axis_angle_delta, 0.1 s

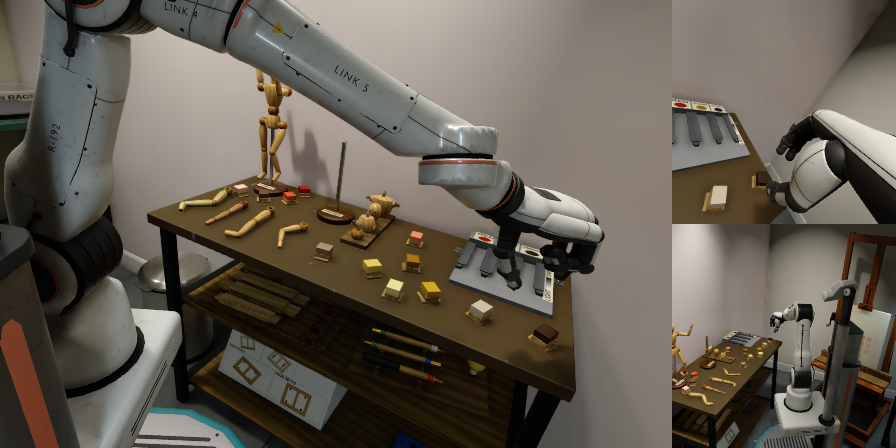R 107 -703 154, 15 -33 -93, 15 -92 35, 50, tips 22 31 177, 33 103 178, 9 103 178, -14 57 94, -30 56 85. Base. Camera -404 -333 450, 90 -7 -43, -3 -99 11

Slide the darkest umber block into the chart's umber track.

position: 0.2 -0.9 -0.9; rotation: -0.30 0.04 -0.95 9.4; gripper: 5.0; thumb: 0.0 0.0 0.0; index: 0.0 -0.1 -0.1; middle: 0.0 0.0 0.0; ring: 0.0 0.0 0.0; little: 0.0 0.0 0.0
base: 0.0 0.0 0.0
